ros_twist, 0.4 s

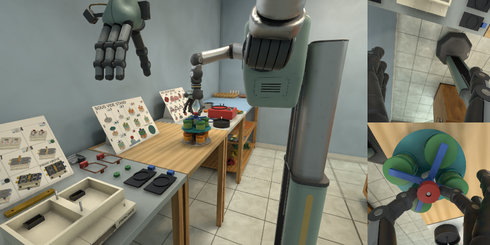R 414 -344 194, 1 1 -100, 90 -43 1, 30, tips 0 -25 145, 23 78 145, 0 23 147, -23 78 145. L 367 423 461, 0 0 -100, 0 -100 0, 126, tips 0 76 145, 23 -74 147, 0 -74 147, -23 -74 147. Base. Camera 116 821 466, 30 -92 -27, -95 -30 -2

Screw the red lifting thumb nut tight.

right_twist: {linear: {x: 0.001, y: -0.001, z: -0.002}, angular: {x: -0.01, y: 0.00, z: 0.50}}
right_gripper: {position: 0.033}
right_thumb: {thumb_x: 0.000, thumb_y: -0.018, thumb_z: 0.004}
right_index: {index_x: 0.000, index_y: 0.000, index_z: 0.000}
right_middle: {middle_x: 0.000, middle_y: 0.027, middle_z: 0.009}
right_ring: {ring_x: 0.000, ring_y: 0.000, ring_z: 0.000}
left_twist: {linear: {x: 0.000, y: 0.000, z: 0.000}, angular: {x: 0.00, y: 0.00, z: 0.00}}
left_gripper: {position: 0.126}
left_thumb: {thumb_x: 0.000, thumb_y: 0.000, thumb_z: 0.000}
left_index: {index_x: 0.000, index_y: 0.000, index_z: 0.000}
left_middle: {middle_x: 0.000, middle_y: 0.000, middle_z: 0.000}
left_ring: {ring_x: 0.000, ring_y: 0.000, ring_z: 0.000}
cmd_vel: {linear: {x: 0.000, y: 0.000}, angular: {z: 0.000}}
